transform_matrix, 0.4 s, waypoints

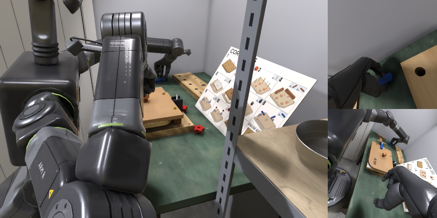R 242 -180 224, 0 0 -100, 34 94 0, 35, tips 15 12 124, 15 81 125, 6 43 75, -10 40 67, -21 39 59. L 531 522 19, -16 -5 -99, 29 -96 0, 19, tips 15 -29 124, 23 -62 126, 6 -63 125, -10 -40 60, -21 -39 54. Base. Camera 162 -696 492, 26 84 -47, 96 -29 1
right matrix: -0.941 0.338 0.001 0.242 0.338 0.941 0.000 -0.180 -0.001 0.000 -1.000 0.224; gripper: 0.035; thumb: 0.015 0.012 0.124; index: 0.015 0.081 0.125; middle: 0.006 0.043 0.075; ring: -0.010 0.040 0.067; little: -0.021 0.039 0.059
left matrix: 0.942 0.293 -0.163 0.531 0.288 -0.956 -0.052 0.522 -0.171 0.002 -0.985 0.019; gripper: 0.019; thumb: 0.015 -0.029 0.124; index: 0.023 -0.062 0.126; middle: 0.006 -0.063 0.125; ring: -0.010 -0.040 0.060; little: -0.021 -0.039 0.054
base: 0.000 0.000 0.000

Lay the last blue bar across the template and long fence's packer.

right matrix: -0.941 0.338 0.002 0.242 0.338 0.941 0.000 -0.181 -0.002 0.001 -1.000 0.224; ring: -0.010 0.041 0.066; little: -0.021 0.038 0.059
left matrix: 0.978 0.124 -0.170 0.527 0.122 -0.992 -0.023 0.501 -0.172 0.002 -0.985 0.049; gripper: 0.004; thumb: 0.017 -0.050 0.117; index: 0.022 -0.050 0.122; middle: 0.006 -0.052 0.121; ring: -0.010 -0.040 0.057; little: -0.021 -0.041 0.052
